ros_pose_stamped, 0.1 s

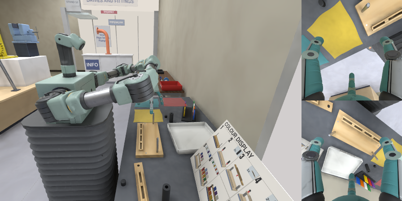R 448 9 273, 0 0 -100, 0 100 0, 142, tips 0 -82 147, 71 41 147, -71 41 147. L 401 326 216, 0 0 -100, 0 -100 0, 142, tips 0 82 147, 71 -41 147, -71 -41 147. Base. Camera 407 -779 617, 5 93 -37, 100 -5 1
right_pose: {position: {x: 0.4484, y: 0.0090, z: 0.2728}, orientation: {x: 0.002, y: 1.000, z: 0.001, w: 0.001}}
right_gripper: {position: 0.1421}
right_thumb: {thumb_x: 0.0000, thumb_y: -0.0818, thumb_z: 0.1467}
right_index: {index_x: 0.0707, index_y: 0.0408, index_z: 0.1467}
right_middle: {middle_x: -0.0707, middle_y: 0.0408, middle_z: 0.1467}
left_pose: {position: {x: 0.4012, y: 0.3258, z: 0.2158}, orientation: {x: -1.000, y: 0.001, z: -0.002, w: 0.001}}
left_gripper: {position: 0.1421}
left_thumb: {thumb_x: 0.0000, thumb_y: 0.0820, thumb_z: 0.1466}
left_index: {index_x: 0.0711, index_y: -0.0410, index_z: 0.1465}
left_middle: {middle_x: -0.0711, middle_y: -0.0410, middle_z: 0.1465}
base: {forward: 0.0000, left: 0.0000, turn_left: 0.000}

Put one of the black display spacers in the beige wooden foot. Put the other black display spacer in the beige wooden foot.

right_pose: {position: {x: 0.4530, y: 0.0134, z: 0.2701}, orientation: {x: 0.002, y: 1.000, z: 0.000, w: -0.001}}
left_pose: {position: {x: 0.4057, y: 0.3298, z: 0.2122}, orientation: {x: -1.000, y: 0.000, z: 0.001, w: 0.000}}
